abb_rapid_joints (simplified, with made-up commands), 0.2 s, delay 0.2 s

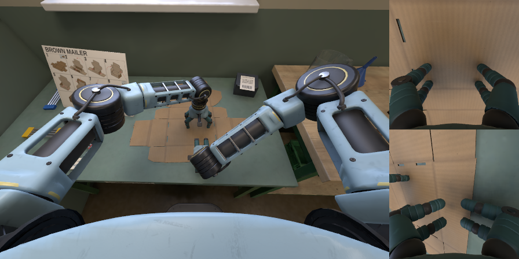R joints 92 13 -126 124 -137 75 125, 353 -28 16, 47 1 -88, -88 -2 -47, 22, tips 19 -21 109, 19 18 108, -19 18 108, -19 -21 109. L joints 80 2 -103 61 -94 72 152, 517 -18 17, 4 0 -100, -2 100 0, 81, tips 19 49 131, 19 -49 131, -19 -50 131, -19 50 131. Torso joints 690. Base. Head 0 57. Camera 117 0 577, 54 0 -84, 0 -100 0
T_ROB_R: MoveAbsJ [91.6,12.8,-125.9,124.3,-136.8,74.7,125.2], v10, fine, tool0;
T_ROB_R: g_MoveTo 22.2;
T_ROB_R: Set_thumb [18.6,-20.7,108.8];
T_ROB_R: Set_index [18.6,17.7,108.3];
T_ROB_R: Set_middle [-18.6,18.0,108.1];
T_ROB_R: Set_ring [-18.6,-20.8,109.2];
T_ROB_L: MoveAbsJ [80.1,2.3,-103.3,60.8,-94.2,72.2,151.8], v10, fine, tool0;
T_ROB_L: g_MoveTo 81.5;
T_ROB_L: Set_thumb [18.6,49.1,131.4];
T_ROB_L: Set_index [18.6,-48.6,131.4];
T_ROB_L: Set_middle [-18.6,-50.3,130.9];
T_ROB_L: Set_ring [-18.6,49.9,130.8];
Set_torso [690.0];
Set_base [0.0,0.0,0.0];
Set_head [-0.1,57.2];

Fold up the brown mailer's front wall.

T_ROB_R: MoveAbsJ [92.3,13.3,-125.4,124.2,-136.0,74.4,124.3], v20, fine, tool0;
T_ROB_R: g_MoveTo 24.4;
T_ROB_R: Set_thumb [18.6,-20.4,108.9];
T_ROB_R: Set_index [18.6,20.1,108.9];
T_ROB_R: Set_middle [-18.6,20.2,108.9];
T_ROB_R: Set_ring [-18.6,-21.0,109.4];
T_ROB_L: MoveAbsJ [79.1,2.3,-104.2,60.8,-95.2,70.7,152.4], v30, fine, tool0;
T_ROB_L: g_MoveTo 66.5;
T_ROB_L: Set_thumb [19.3,41.3,132.3];
T_ROB_L: Set_index [18.6,-36.9,132.3];
T_ROB_L: Set_middle [-18.6,-50.4,131.2];
T_ROB_L: Set_ring [-18.6,50.4,131.6];
Set_torso [688.9];
Set_head [0.0,57.2];
